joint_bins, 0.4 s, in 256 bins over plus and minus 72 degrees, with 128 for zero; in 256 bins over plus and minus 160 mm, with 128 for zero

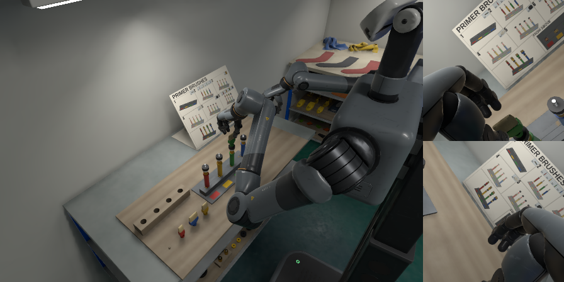R joints -11 64 1 133 54 -63 16, 476 -311 174, 1 0 -100, 94 35 0, 55, tips 16 10 124, 27 82 124, 6 82 124, -13 40 67. L joints 35 21 -45 122 14 -101 52, 504 -10 226, 0 -1 -100, -98 19 0, 29, tips 16 -23 123, 26 -69 125, 6 -69 124, -13 -41 61. Torso joints 750. Camera 38 711 875, 48 -61 -63, -81 -58 -6

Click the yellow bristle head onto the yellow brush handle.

128 128 128 128 128 128 128 146 128 128 128 128 128 128 128 128 128 128 128 128 117 141 146 139 136 130 117 91 128 127 128 128 128 128 128 128 128 128 128 130 128
